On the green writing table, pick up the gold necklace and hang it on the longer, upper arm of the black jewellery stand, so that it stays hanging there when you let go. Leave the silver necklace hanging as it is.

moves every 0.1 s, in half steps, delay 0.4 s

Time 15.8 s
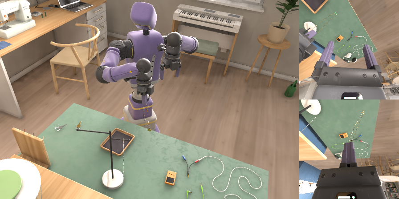C538 R502678468508599487544508589000e453658495 L529654489500600500592500539068e555633533

hold
hold
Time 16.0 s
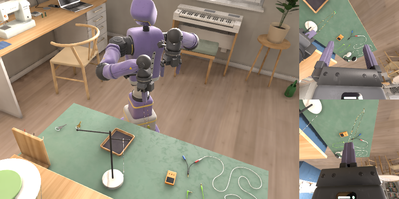C538 R502674468508599487544508589000e454654495 L529650489500600500592500539068e555628534

hold
hold
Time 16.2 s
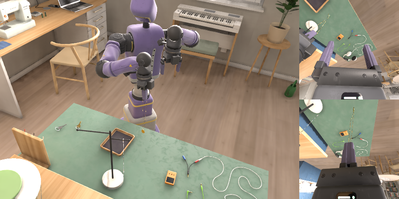C538 R502671468508599487544508589000e454651496 L529647489500600500592500539068e555624534

hold
hold
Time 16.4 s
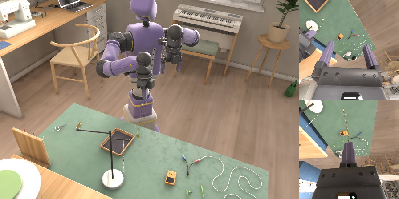C538 R502671468507599487544508589000e454651496 L529647489500600500592500539068e555623534

hold
hold
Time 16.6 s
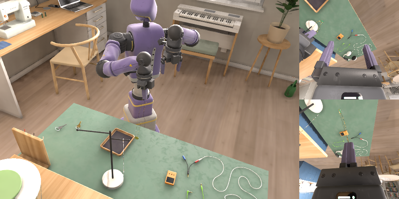C538 R502671468507599487544508589000e454651496 L529647489500600500592500539068e555623534

hold
hold
